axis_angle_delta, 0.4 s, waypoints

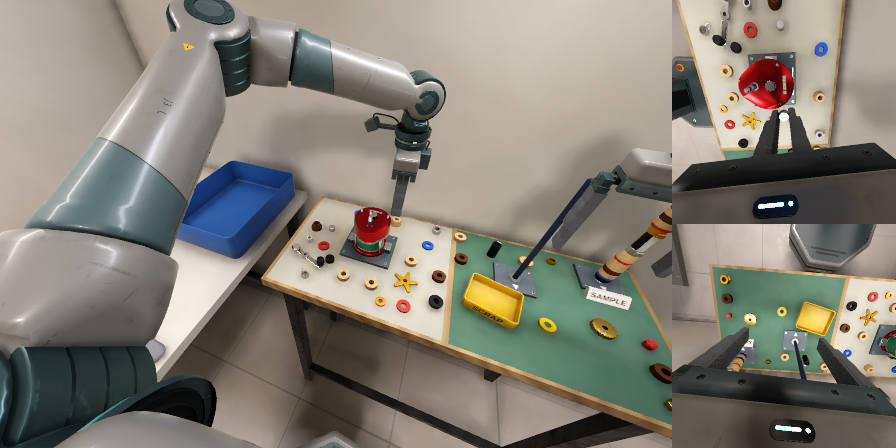R 585 -247 993, 0 0 -100, 0 100 0, 128. L 641 120 919, 0 0 -100, 99 17 0, 18. Base. Camera 130 37 1319, 66 33 -68, 44 -90 0

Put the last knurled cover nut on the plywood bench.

right position: 0.1 -0.1 -0.1; rotation: 0.84 0.54 -0.06 0.1
left position: 2.9 -5.2 -7.0; rotation: 0.00 -0.01 -1.00 11.2; gripper: 0.0
base: 0.0 0.0 0.0
